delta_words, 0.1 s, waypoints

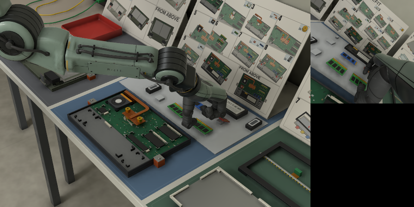R 105 765 981, -1 100 0, 79 1 61, 20, tips 22 29 128, 23 84 130, 8 52 89, -13 49 80. Base. Camera 790, -2 58 81, 100 3 0

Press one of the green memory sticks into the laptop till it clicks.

R right 1 down 4 tipaway 0 open 1t500499500i500500500m500500501r500500500 B500500500
